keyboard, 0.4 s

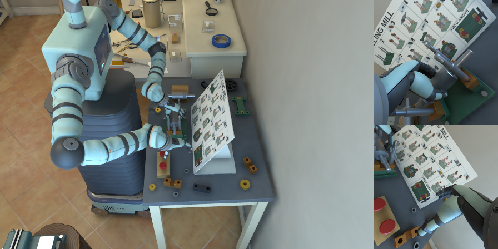R -40 942 668, 0 100 0, 92 0 39, 81, tips 13 -11 103, 18 89 104, 3 90 105. L -62 1024 935, -1 100 2, -100 -1 -3, 36, tips 13 -15 105, 17 -63 105, 3 -64 105. Base. Camera 1113, 0 75 66, 100 0 0

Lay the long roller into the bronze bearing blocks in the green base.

L> f6 s1 x15
